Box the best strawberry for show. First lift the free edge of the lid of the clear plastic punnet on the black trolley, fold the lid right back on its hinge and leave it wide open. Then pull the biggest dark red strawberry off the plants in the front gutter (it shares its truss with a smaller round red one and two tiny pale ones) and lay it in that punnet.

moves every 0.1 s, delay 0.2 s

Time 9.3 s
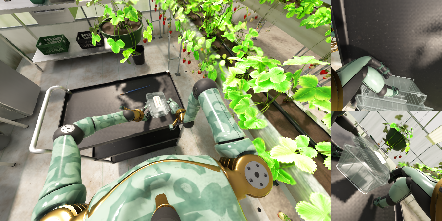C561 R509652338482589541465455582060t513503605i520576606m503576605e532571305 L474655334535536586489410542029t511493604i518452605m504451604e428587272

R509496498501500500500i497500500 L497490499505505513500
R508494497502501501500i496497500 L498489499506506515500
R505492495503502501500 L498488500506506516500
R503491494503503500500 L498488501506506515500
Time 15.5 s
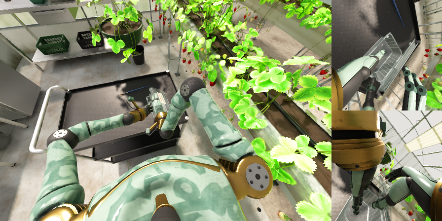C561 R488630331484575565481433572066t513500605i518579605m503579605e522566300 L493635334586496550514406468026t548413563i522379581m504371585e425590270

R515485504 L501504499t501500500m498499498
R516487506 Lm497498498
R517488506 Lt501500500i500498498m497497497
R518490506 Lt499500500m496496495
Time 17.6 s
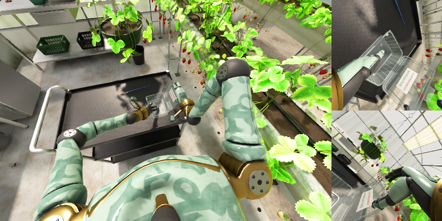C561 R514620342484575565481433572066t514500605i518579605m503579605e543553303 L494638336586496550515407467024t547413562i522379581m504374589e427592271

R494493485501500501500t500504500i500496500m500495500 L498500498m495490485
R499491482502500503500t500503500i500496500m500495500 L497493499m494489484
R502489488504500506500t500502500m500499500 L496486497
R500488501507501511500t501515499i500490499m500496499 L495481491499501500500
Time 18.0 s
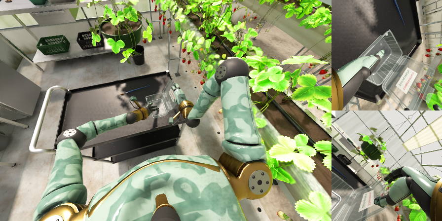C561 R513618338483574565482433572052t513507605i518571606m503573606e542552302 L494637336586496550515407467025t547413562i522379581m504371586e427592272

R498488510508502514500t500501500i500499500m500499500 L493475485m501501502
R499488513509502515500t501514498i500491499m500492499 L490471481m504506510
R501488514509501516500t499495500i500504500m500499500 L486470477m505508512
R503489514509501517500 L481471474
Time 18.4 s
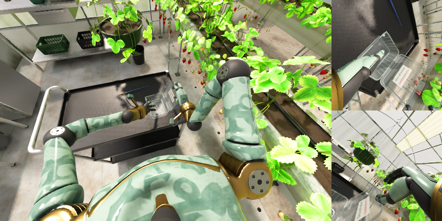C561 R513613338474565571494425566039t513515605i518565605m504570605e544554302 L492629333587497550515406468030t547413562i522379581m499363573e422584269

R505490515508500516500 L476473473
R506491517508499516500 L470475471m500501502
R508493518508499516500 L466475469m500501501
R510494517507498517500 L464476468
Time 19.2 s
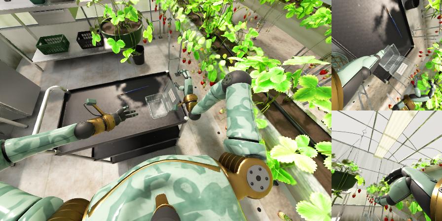C561 R517604354448526582534419547045t512510605i518568605m504568605e554565305 L468606309587496550514406468025t547413562i522379581m504371586e404559243

R516507515505495517500 L489492490500500500500
R517510513504495516500 L495497496
R517512510502494516500 L499499498
R518513507502494517500
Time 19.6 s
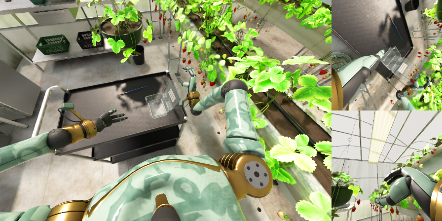C561 R523606362438505579551426544045t512510605i518568605m504568605e557574306 L460600302587496550514406468025t547413562i522379581m504371586e405550231

R518514504501494517500
R517514501500494517500
R516513499500495516500
R514512498500496514500
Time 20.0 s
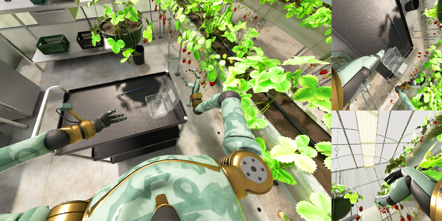C561 R531611365432486572563439547045t512510605i518568605m504568605e558586304 L459600301587496550514406468025t547413562i522379581m504371586e405549230

R509509497500497509500
R504504498500499504500
hold
hold
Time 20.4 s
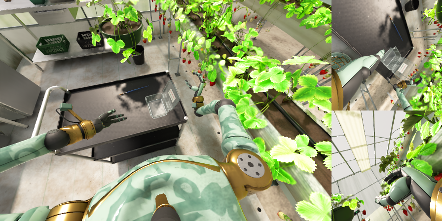C561 R536616365432472567571452552045t512510605i518568605m504568605e558595302 L459599302587496550514406468025t547413562i522379581m504371586e405549230

hold
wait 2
R499498498 L499500498
hold
hold
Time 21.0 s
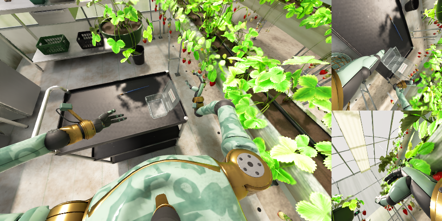C561 R537616365432471567571453552045t512510605i518568605m504568605e558595301 L459600302587496550514406468025t547413562i522379581m504371586e405549230

hold
R501502498 L500502498
R501508498e499511499 L500508498e501508503
R500516499e499519500 L500517499e501516504
R500522499e498524500 L500522499e501521504
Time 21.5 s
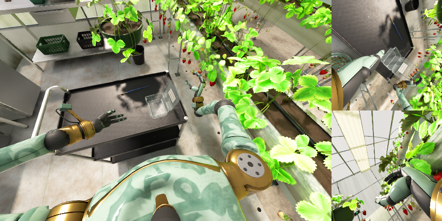C561 R536616365432471567571453552045t512510605i518568605m504568605e558595301 L459600301587496550514406468025t547413562i522379581m504371586e404550230

R500522499e498524499 L501522499e500522503
R500518499e499521500 L501519498e501519502
R501512498e500514501 L500512498e502512502
hold
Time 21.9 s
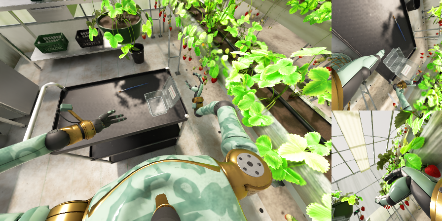C561 R536617365432471567571453552045t512510605i518568605m504568605e558596301 L459600302587496550514406468025t547413562i522379581m504371586e404550231

hold
hold
hold
hold
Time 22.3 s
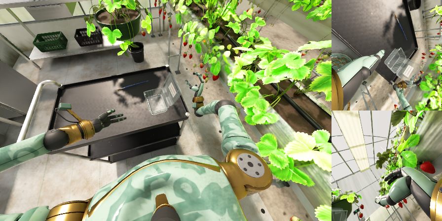C561 R536616365432471567571453552045t512510605i518568605m504568605e558594302 L459599301587496550514406468025t547413562i522379581m504371586e405549230

R505508493497499504500
R510518487495498509500
R514524483493497513500
R516527480492497515500
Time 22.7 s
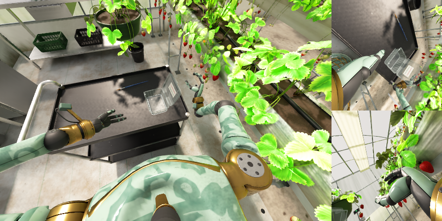C561 R537617364432471568572456553045t512510605i518568605m504568605e559595301 L459600302587496550514406468025t547413562i522379581m504371586e405549230

R516526479494497516500
R515522479496498517500
R514518480497498517500
R513515481498499517500
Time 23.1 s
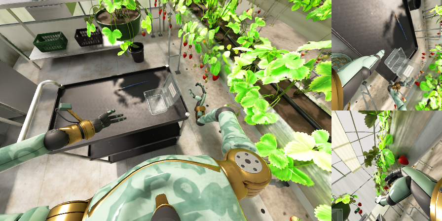C561 R544628356437463568577478560045t512510605i518568605m504568605e561602297 L459599302587496550514406468025t547413562i522379581m504371586e405549230

R513512483499499518500
R512509486501499518500
R512507489501500517500
R512504491502500517500
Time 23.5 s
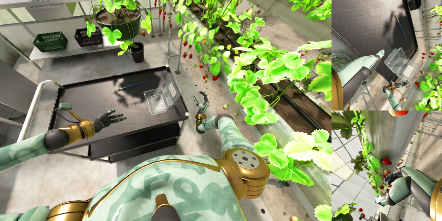C561 R550635348447450568578502562045t512510605i518568605m504568605e562608293 L459599302587496550514406468025t547413562i522379581m504371586e405549231

R511502494503499518500
R511500497503499518500
R511499500502500518500
R511498502502500518500
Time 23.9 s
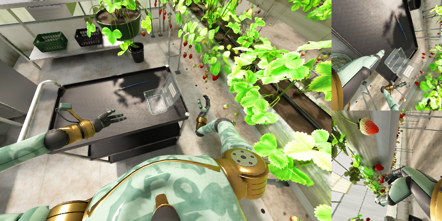C561 R556637345462435566575521563045t512510605i518568605m504568605e562612290 L459599302587496550514406468025t547413562i522379581m504371586e405549231

R512497506503499517500
R512495510503499517500
R512494511502500518500
R512494513502500518500
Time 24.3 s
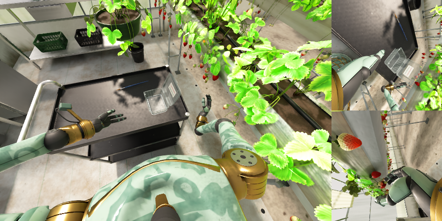C561 R562636346481425563566538565045t512510605i518568605m504568605e563611290 L459600302587496550514406468025t547413562i522379581m504371586e405549231

R512494517502499517500
R512493520501499517500
R512493521500500517500
R512493521501500516500
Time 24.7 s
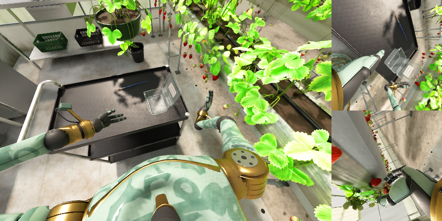C561 R568633353502420560553552567045t512510605i518568605m504568605e563609292 L459600302587496550514406468025t547413562i522379581m504371586e405549231

R510494517501500513500
R507496511500500509500
R503498505500500505500
hold
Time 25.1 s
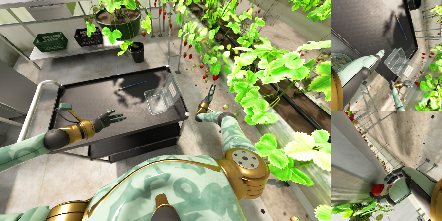C561 R573631362521422559539562568045t512510605i518569605m504568605e564606294 L459600302587496550514406468025t547413562i522379581m504371586e405549230

hold
hold
R501494506
R502490514
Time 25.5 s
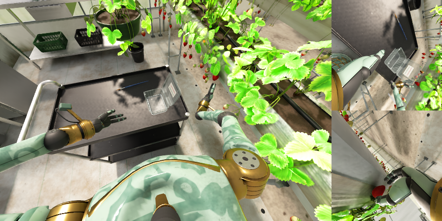C561 R574631364524423559537563568045t512510605i518569605m504568605e564605295 L459599302587496550514406468025t547413562i522379581m504371586e405549230

R501489515
R501489512
R503489508
R503490505
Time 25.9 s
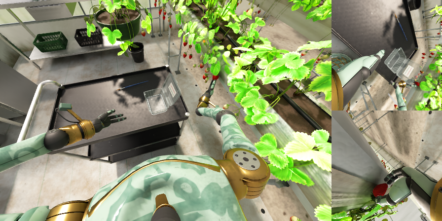C561 R575627370524423559537563568045t512510605i518569605m504568605e562604296 L459600302587496550514406468025t547413562i522379581m504371586e405549230

R502490504
R502490503
R501494501
hold
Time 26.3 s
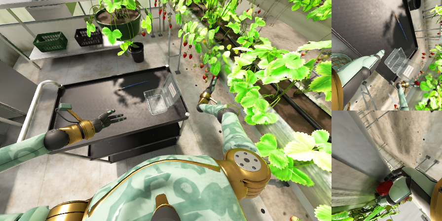C561 R576623373524423559537563568045t512510605i518569605m504568605e562602297 L459599301587496550514406468025t547413562i522379581m504371586e405549230

R500499498
hold
Rt500505500i500496500m500496500
Ri500495500
Rt500505500i500495500m500495500
Rt500504500i500495500m500496500
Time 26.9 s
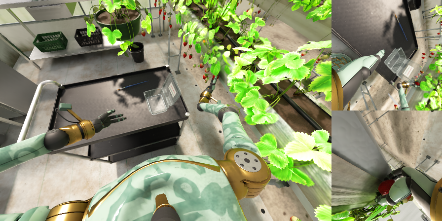C561 R576622374524423559537563568041t512512605i518567605m504567605e563601297 L459600302587496550514406468025t547413562i522379581m504371586e405549230

Rt500504500i500495500m500496500
Rt500504500i500495500m500496500
Rt500504500i500495500m500496500
Rt500505500i500495500m500496500
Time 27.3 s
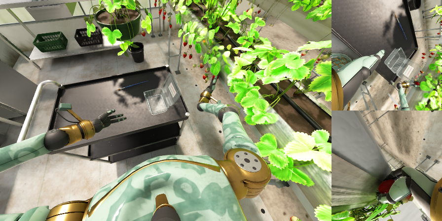C561 R576622374524423559537563568031t512517605i518560605m504561605e563601297 L459599302587496550514406468025t547413562i522379581m504371586e405549230

Rt500499500i500501500m500496500
Rt500503499i500498499m499500500
Rt501509498i500495498m500499499
Rt501514497i499492498m500498499
Rm501497499
Rm500496499
Rt501512497i500492498
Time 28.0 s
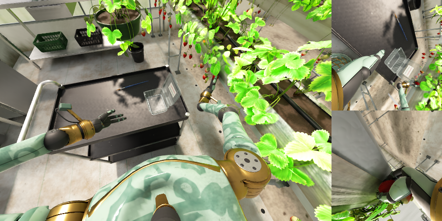C561 R576622374524423559537563568025t513520604i518557605m503558605e563601297 L459599302587496550514406468025t547413562i522379581m504371586e405549230

hold
Rt501513497i500492498
R500500498
R500502498
R499504497i499492498
R499506497
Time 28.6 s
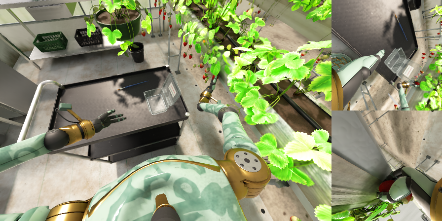C561 R576622374524423559537563568023t512521604i518556605m503557605e563601297 L459600302587496550514406468025t547413562i522379581m504371586e405549231

R499507498t501515496i500491498m500496499
R500505497
R500504496
R500504493
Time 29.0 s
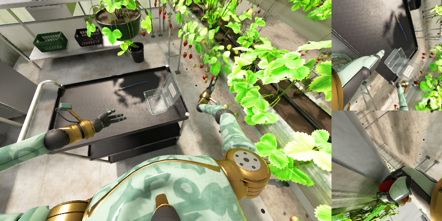C561 R576625373524423559537563568022t512521604i518556605m503557605e561603297 L459600302587496550514406468025t547413562i522379581m504371586e405549230

R499506489
R500508483 L500500498
R501509479
R500510478
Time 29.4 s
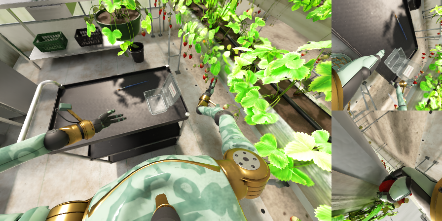C561 R575628370524423559537563568022t512521604i518556605m503557605e561605296 L459599301587496550514406468025t547413562i522379581m504371586e405549230

R500510479
R500505487
hold
R500499498
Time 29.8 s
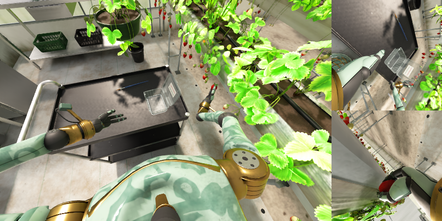C561 R576632362524423559537564568022t512522604i518556605m503557605e564606294 L459600302587496550514406468025t547413562i522379581m504371586e404549230

hold
hold
R496497498501499496500
R491494497502498491500
R487491496504498487500
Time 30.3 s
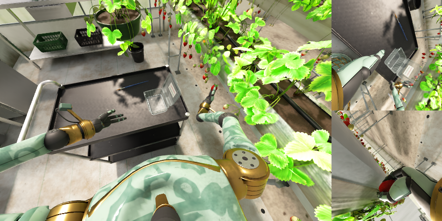C561 R575632361523423559537563568022t512522604i518556605m503557605e565606294 L459600302587496550514406468025t547413562i522379581m504371586e405549230

R485490496505497484500
R484489496505497483500
R483488497505498483500
R481486500504499482500
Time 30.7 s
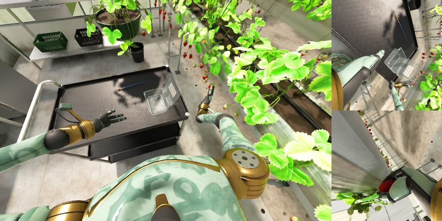C561 R569629360504416555546550573022t512522604i518556605m503557605e562608293 L459600302587496550514406468025t547413562i522379581m504371586e405549230

R479484503504499482500
R478482505504500482500
R476481507503500482500
R477478511502502483500
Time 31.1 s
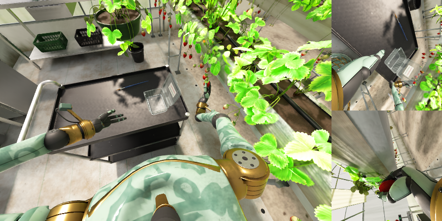C561 R559622362480415549556531577022t512522604i518556605m503557605e559608294 L459600302587496550514406468025t547413562i522379581m504371586e405549230

R477475514501504483500
R477473516500505483500
R478472517499506483500
R480471519498507483500t502514497i499491498m501495499
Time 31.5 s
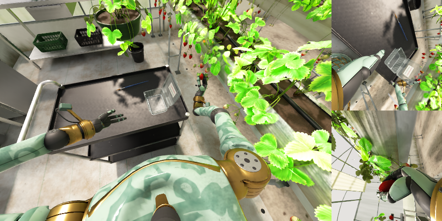C561 R548613368460422549565513574022t512522604i518556605m503557605e557604298 L459600302587496550514406468025t547413562i522379581m504371586e405549230

R482469520497508484500
R483468519496508485500e501476507
R483468517494508486500
R484469515492508486500
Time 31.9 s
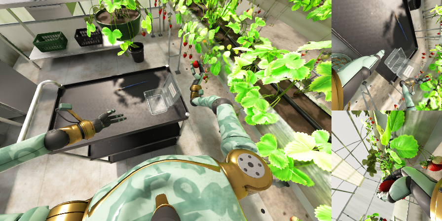C561 R539600377448436557575498566022t512521604i518556605m504557605e555593302 L459600301587496550514406468025t547413562i522379581m504371586e405549230

R484471514491508486500
R484474511489508488500
R484477507487507489500
R483483501486505490500
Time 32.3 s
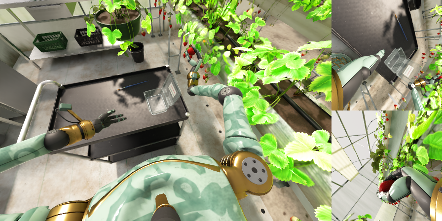C561 R531588385445456570581490557022t512521605i518556605m504557605e557580305 L459600301587496550514406468025t547413562i522379581m504371586e405549230

R482489496485503491500
R481495492484501492500
R480500489484500493500
R479505485484499493500
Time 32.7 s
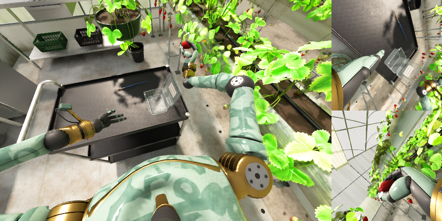C561 R523582386445481582584490554022t512521605i518556605m504557605e558568305 L459600301587496550514406468025t547413562i522379581m504371586e405549230

R478509481484498493500
R478512478484497493500
R479514477484496492500
R480515475485496491500
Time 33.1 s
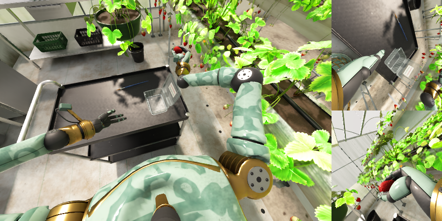C561 R513586379443508582582495557022t512522605i518556605m504557605e557560303 L459600301587496550514406468025t547413562i522379581m504371586e405549230

R480517473487496490500
R481519472488494488500
R482520471488494488500
R484522471488494487500
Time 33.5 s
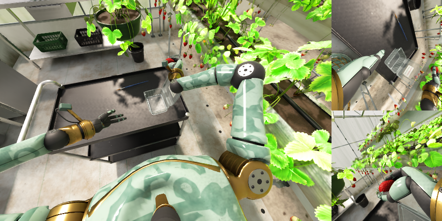C561 R504594368441534574577497563022t512522605i518556605m504557605e554554302 L459600301587496550514406468025t547413562i522379581m504371586e405549230

R485524472489494487500
R486526472491494486500
R487528471491494486500
R488530472491494486500
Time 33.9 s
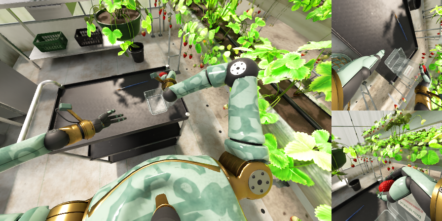C561 R496605355445557561570493571022t512522605i518556605m504557605e548552302 L459600302587496550514406468025t547413562i522379581m504371586e405549230

R489531473492494487500
R492527477494495489500
R494521483495496492500
R497511490497498495500
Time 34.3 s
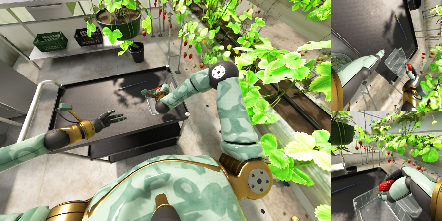C561 R491619343454575548562488578022t512522605i518556605m504557605e538554302 L459600302587496550514406468025t547413562i522379581m504371586e405549230

R501503496
R502500499
hold
hold
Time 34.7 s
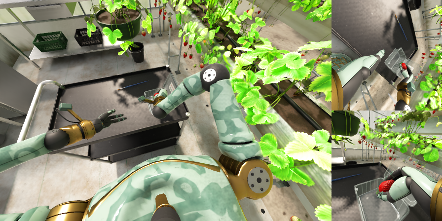C561 R490624340458579544559487580022t512522605i518556605m504557605e534556302 L459600302587496550514406468025t547413562i522379581m504371586e405549231

hold
R502500500
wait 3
R499508501
R497517503
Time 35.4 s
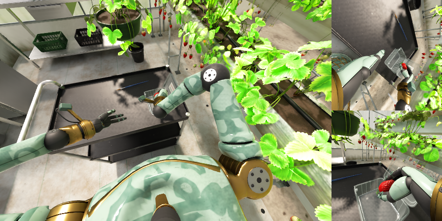C561 R490624340458579544559487580022t512522605i518556605m504557605e534556302 L459600302587496550514406468025t547413562i522379581m504371586e405549230

R496523504500499501500
R495525504
R495523504500499500500
R496519503
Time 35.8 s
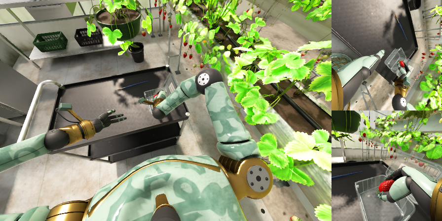C561 R488630341457579544558487580022t512522605i518556605m504557605e531561303 L459600302587496550514406468025t547413562i522379581m504371586e405549231

R498514501
R499510501
R500508501
R500508501
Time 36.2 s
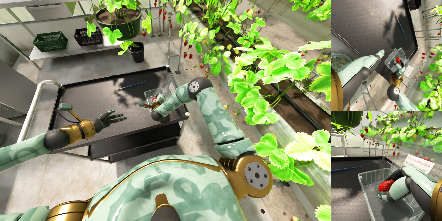C561 R486639343457579543558487581022t512522605i518556605m504557605e528569304 L459600301587496550514406468025t547413562i522379581m504371586e405549230

R499508501
R499506501
R501503500
R502501499
